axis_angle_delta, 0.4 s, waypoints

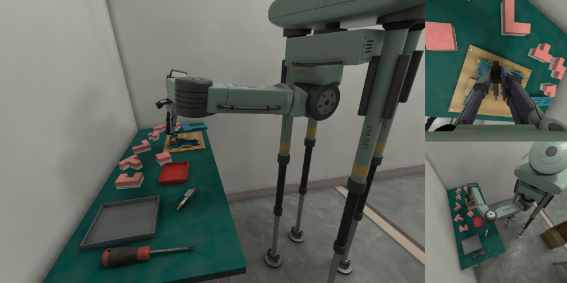R 425 -561 106, 12 -32 -94, -20 -94 30, 19. Base. Camera 828 260 414, -57 -72 -41, -76 65 -7

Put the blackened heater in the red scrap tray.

position: 4.1 7.3 -0.1; rotation: 0.10 -0.40 -0.91 44.3; gripper: 1.1
base: 0.0 0.0 0.0
